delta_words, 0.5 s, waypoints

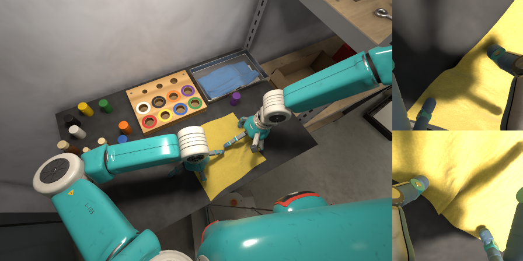R 212 626 252, -8 100 -2, -42 -2 91, 89, tips 0 -51 123, 95 0 110, 0 51 123, -96 0 108. L 26 626 151, 8 100 2, -40 2 92, 90, tips 0 52 123, 96 0 109, 0 -51 123, -96 0 108. Base. Camera 642, 3 91 40, 100 -4 0

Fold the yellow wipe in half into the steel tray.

R left 2 down 1 away 3 tipaway 1 tipright 2 open 1t500500500i501500499m500501500r500500500 L right 1 down 1 near 4 tipnear 1 tipleft 2 open 1t500501500i500500499m500499500r500500500 B500500500
